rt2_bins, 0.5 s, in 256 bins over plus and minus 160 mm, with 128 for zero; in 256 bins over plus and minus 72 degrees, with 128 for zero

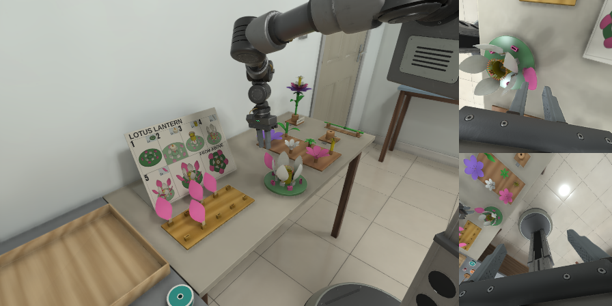R 342 -158 613, 0 0 -100, -20 -98 0, 110. L 517 260 131, -19 -7 -98, 91 35 -20, 26. Base. Camera -318 726 623, 82 -31 -49, -35 -94 0

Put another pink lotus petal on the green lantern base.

0 128 128 128 128 128 128 0 117 208 143 128 128 131 194 128 128 128
